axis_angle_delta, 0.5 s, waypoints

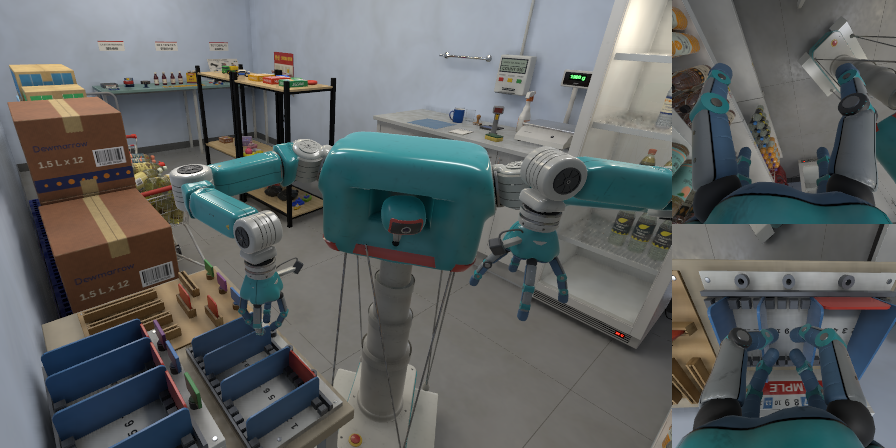R 459 -214 936, 3 2 -100, 98 20 3, 22, tips 0 -17 123, 18 0 123, 0 18 123, -17 0 123. L 389 251 1090, 0 0 -100, 0 -100 0, 126, tips 0 73 123, 73 0 123, 0 -73 123, -73 0 123. Base. Camera 1020 93 1485, -86 -24 -45, -29 96 3

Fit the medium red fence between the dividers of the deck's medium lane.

right position: -6.2 -19.2 -0.4; rotation: -0.37 0.86 -0.36 1.1; gripper: 2.2; thumb: 0.0 0.0 0.0; index: 0.1 0.0 0.0; middle: 0.0 -0.1 0.0; ring: 0.0 0.0 0.0
left position: 0.0 0.0 0.1; rotation: 0.09 -0.99 0.07 0.1
